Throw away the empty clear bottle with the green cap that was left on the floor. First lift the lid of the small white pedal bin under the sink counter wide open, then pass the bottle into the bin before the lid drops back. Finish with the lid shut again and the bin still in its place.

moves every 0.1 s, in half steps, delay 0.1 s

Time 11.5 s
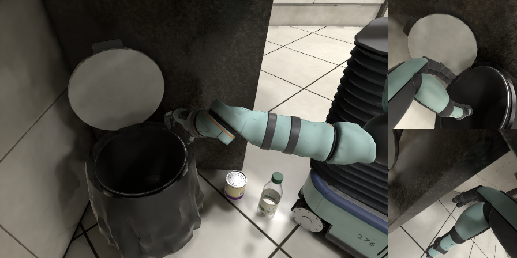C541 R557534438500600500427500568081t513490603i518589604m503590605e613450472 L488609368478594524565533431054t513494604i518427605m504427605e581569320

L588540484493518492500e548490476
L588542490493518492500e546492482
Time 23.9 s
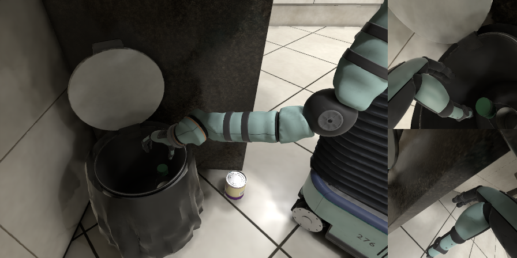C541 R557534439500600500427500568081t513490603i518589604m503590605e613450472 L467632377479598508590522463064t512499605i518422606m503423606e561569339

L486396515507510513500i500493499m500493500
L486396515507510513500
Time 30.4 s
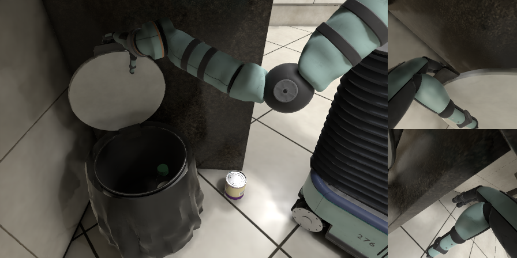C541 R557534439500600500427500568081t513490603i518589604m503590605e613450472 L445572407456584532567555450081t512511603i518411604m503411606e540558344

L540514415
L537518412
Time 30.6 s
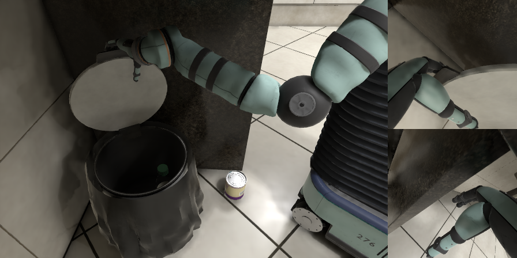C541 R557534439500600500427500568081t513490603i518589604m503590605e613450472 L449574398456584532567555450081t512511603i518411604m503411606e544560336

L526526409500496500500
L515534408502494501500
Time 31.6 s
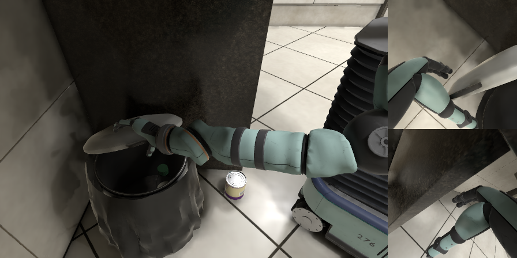C541 R557534439500600500427500568081t513490603i518589604m503590605e613450472 L458605356445579526571561466081t512511603i518411604m503411606e561558308

L520572470502486504500
L516566479502488504500t501500500
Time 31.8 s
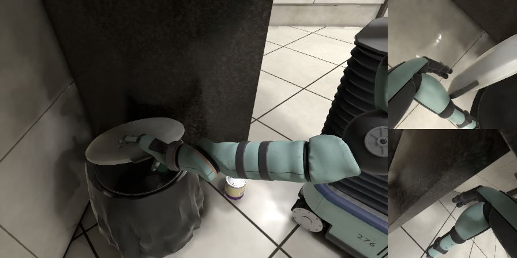C541 R557534438500600500427500568081t513490603i518589604m503590605e613450472 L461614352442578524572563470081t512511603i518411604m503411606e562559309

L514562485501490506500
L511560488502490504500t502500500
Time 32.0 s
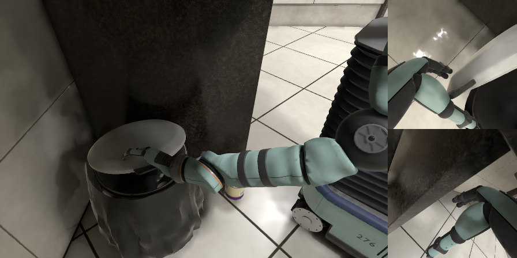C541 R557534439500600500427500568081t513490603i518589604m503590605e613450472 L462622349439576522572565473081t512511603i518411604m503411606e561560311

L509550492500490503500
L512538491500492503500t502500500
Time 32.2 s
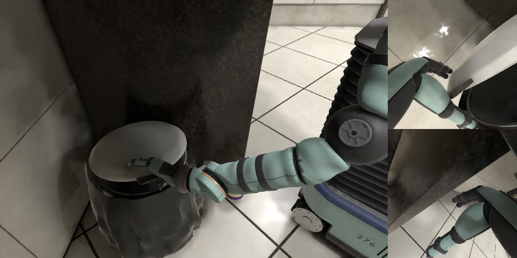C541 R557534439500600500427500568081t513490603i518589604m503590605e613450472 L463629348437575520571566476081t512511603i518411604m503411606e559561316

L520524487
L526508482500496500500
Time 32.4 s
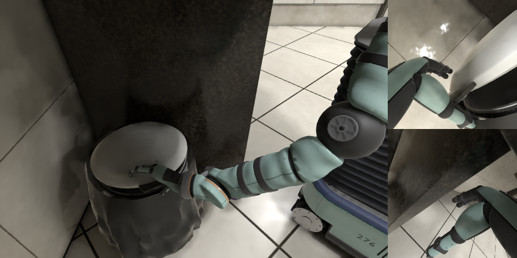C541 R557534439500600500427500568081t513490603i518589604m503590605e613450472 L465633346436574519571567478081t513511603i518411604m503411606e557562320

L536492472498498496500
L545476464498500493500t500499500e549490439
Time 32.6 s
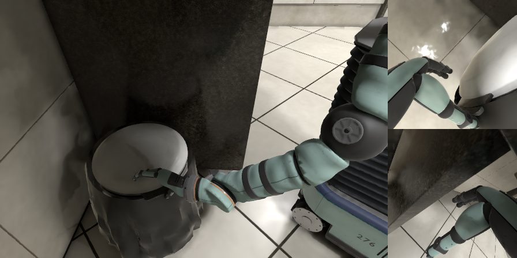C541 R557534439500600500427500568081t513490603i518589604m503590605e613450472 L468634344436575518572566479081t514511603i518411604m503411606e559563319

L554462458499500492500t499500500e565482429
L560454455497500490500
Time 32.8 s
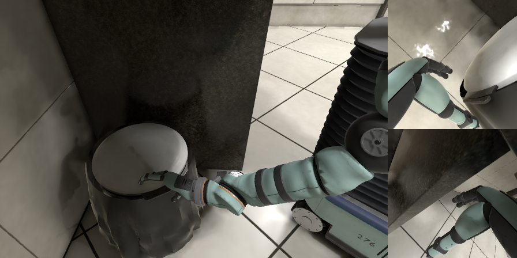C541 R557534438500600500427500568081t513490603i518589604m503590605e613450472 L473631339439577517574564478081t514510603i518411604m503411606e565562312

L560452455497500490500
L556454460497500490500
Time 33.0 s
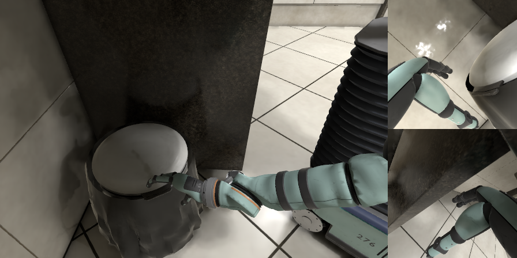C541 R557534438500600500427500568081t513490603i518589604m503590605e613450472 L480626334442580516577560477081t513511603i518411604m503411606e574560304

L544464468498500493500
L530474477499500494500
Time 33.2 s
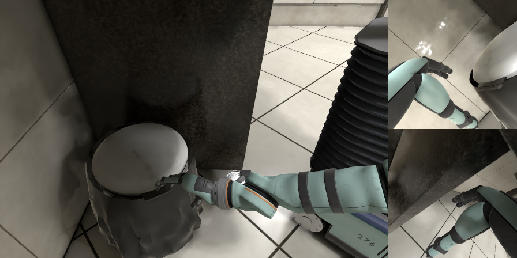C541 R557534439500600500427500568081t513490603i518589604m503590605e613450472 L486622330445582515579557477081t513510603i518411604m503411606e583557299

L516486489
hold
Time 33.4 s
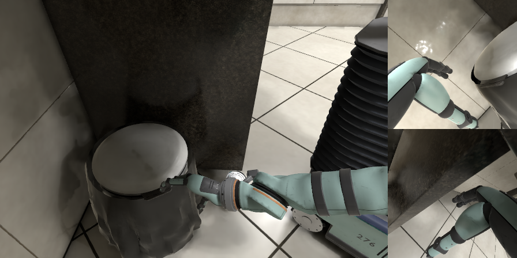C541 R557534439500600500427500568081t513490603i518589604m503590605e613450472 L489620328447583515580555477081t513510603i518411604m503411606e588556296

hold
hold
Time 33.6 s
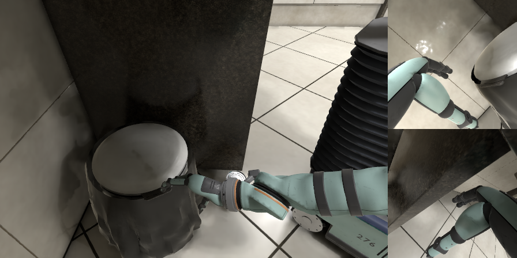C541 R556534439500600500427500568081t513490603i518589604m503590605e613450472 L489620328447583515580555477081t513510603i518411604m503411606e588555296

hold
hold
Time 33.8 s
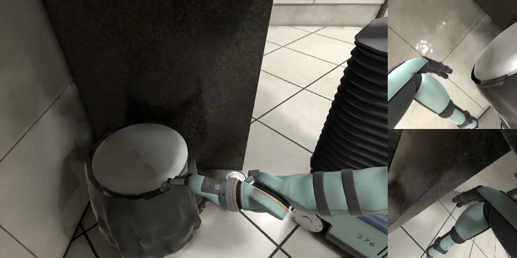C541 R557534438500600500427500568081t513490603i518589604m503590605e613450472 L489620328447583515580555477081t513510603i518411604m503411606e588555296

hold
hold
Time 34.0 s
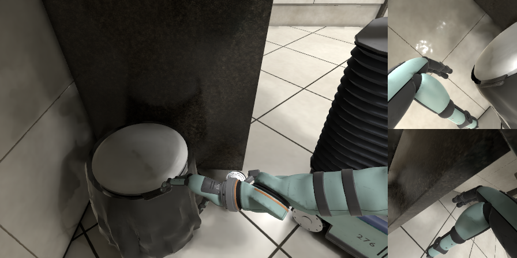C541 R557534438500600500427500568081t513490603i518589604m503590605e613450472 L489620328447583515580555477081t513510603i518411604m503411606e588555296

hold
hold
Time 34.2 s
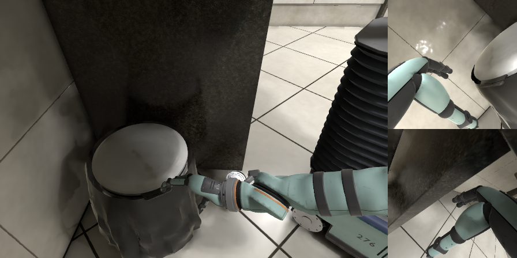C541 R557534438500600500427500568081t513490603i518589604m503590605e613450472 L489620328447583515580555477081t513510603i518411604m503411606e588555296

hold
hold
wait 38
done
